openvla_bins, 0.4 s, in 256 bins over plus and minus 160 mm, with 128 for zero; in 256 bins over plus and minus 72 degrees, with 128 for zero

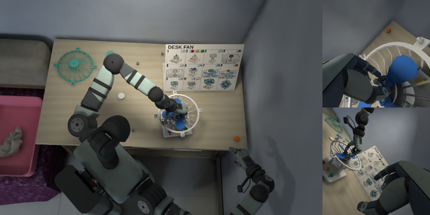R 318 211 1301, -21 1 98, -35 -94 -7, 35, tips 12 7 104, 13 72 105, 6 37 62, -9 34 55. L 93 41 1505, -5 38 92, -99 11 -10, 15, tips 13 -20 105, 13 -58 105, 6 -38 59, -8 -34 53. Base. Camera 1580, 5 -36 -93

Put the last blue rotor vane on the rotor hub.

128 128 128 128 128 128 111 128 128 128 128 128 128 128 128 128 128 128 128 103 89 80 127 116 100 59 128 128 128 128 128 128 128 128 129 128 128 129 128 128 128
